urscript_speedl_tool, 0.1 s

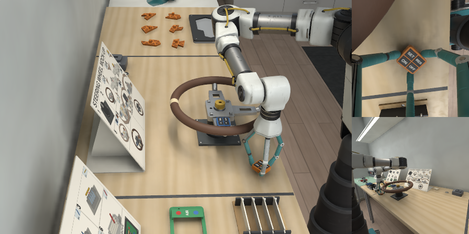R 297 933 1055, 0 100 0, 81 0 -58, 47, tips 0 -28 199, 26 15 199, -26 15 199. Base. Camera 957, 1 58 82, 100 -2 0

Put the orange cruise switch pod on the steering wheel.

speedl(in_tool([-0.025, 0.000, -0.182, 0.00, 0.00, 0.00]), a=5)
rq_move(209)
set_thumb([0.000, 0.000, 0.000])
set_index([0.000, 0.000, 0.000])
set_middle([0.000, 0.000, 0.000])
set_base([0.000, 0.000, 0.00])
